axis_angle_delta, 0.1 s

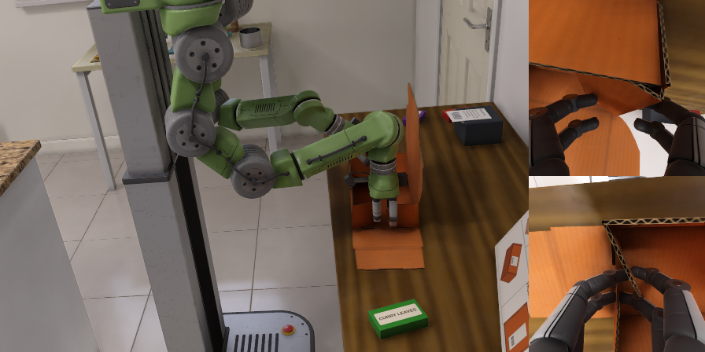R 432 -104 19, 1 2 -100, 4 100 2, 0, tips 18 12 135, 18 26 143, -18 6 136, -18 -7 137. L 454 120 76, 76 1 -65, -9 99 -10, 48, tips 18 31 131, 18 -32 130, -18 -32 131, -18 32 131. Base. Camera 295 -1319 849, -10 87 -49, 99 6 -11

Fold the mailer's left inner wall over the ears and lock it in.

right position: 0.1 -0.1 -1.7; rotation: -0.83 0.42 -0.37 1.4; thumb: 0.1 1.5 -1.2; index: 0.0 -2.6 -0.8; middle: 0.0 -1.5 -0.7; ring: 0.0 1.6 -0.7
left position: -0.1 0.0 -1.4; rotation: 0.20 0.87 -0.44 7.8; gripper: 4.3; thumb: 0.0 -0.4 0.0; index: 0.0 0.0 0.1; middle: 0.0 0.5 0.0; ring: 0.0 -0.5 0.0
base: 0.0 0.0 0.0
